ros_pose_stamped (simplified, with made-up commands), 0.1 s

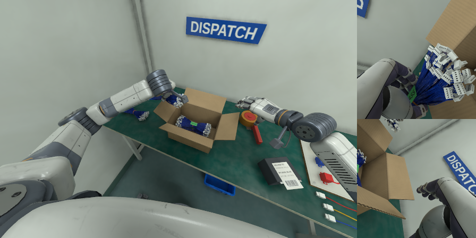R 550 -229 256, 54 8 -84, 51 76 41, 96, tips 15 -12 123, 21 106 124, 4 106 125, -13 107 122, -28 104 102. L 594 171 261, 20 35 -92, -96 24 -12, 26, tips 15 -25 124, 21 -65 125, 4 -66 125, -13 -66 121, -27 -62 109. Base. Camera 126 14 664, 63 12 -77, 19 -98 0
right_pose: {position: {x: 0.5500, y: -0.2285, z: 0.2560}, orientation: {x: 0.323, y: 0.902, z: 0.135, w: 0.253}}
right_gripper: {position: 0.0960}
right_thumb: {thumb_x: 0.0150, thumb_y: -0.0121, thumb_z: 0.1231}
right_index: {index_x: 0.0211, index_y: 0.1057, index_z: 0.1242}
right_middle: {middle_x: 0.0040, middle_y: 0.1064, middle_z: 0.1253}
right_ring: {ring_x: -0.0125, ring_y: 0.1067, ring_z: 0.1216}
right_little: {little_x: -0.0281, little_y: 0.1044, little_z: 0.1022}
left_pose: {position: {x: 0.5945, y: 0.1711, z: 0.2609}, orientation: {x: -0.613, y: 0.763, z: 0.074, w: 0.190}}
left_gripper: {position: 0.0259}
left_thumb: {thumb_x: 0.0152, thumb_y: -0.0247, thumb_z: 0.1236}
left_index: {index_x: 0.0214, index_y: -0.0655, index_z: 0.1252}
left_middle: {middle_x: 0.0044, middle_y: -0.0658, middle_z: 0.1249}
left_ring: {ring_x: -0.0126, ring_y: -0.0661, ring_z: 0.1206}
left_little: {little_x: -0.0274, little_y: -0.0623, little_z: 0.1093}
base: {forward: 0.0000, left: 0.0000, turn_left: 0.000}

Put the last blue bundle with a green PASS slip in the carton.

right_pose: {position: {x: 0.5497, y: -0.2286, z: 0.2561}, orientation: {x: 0.323, y: 0.902, z: 0.135, w: 0.253}}
right_thumb: {thumb_x: 0.0149, thumb_y: -0.0120, thumb_z: 0.1231}
right_index: {index_x: 0.0211, index_y: 0.1056, index_z: 0.1243}
right_ring: {ring_x: -0.0126, ring_y: 0.1067, ring_z: 0.1216}
left_pose: {position: {x: 0.5919, y: 0.1067, z: 0.2523}, orientation: {x: -0.608, y: 0.766, z: 0.077, w: 0.193}}
left_gripper: {position: 0.0114}
left_thumb: {thumb_x: 0.0177, thumb_y: -0.0617, thumb_z: 0.1087}
left_index: {index_x: 0.0202, index_y: -0.0428, index_z: 0.1163}
left_middle: {middle_x: 0.0040, middle_y: -0.0549, middle_z: 0.1208}
left_ring: {ring_x: -0.0122, ring_y: -0.0640, ring_z: 0.1203}
left_little: {little_x: -0.0275, little_y: -0.0622, little_z: 0.1093}
base: {forward: 0.0000, left: 0.0001, turn_left: 0.000}
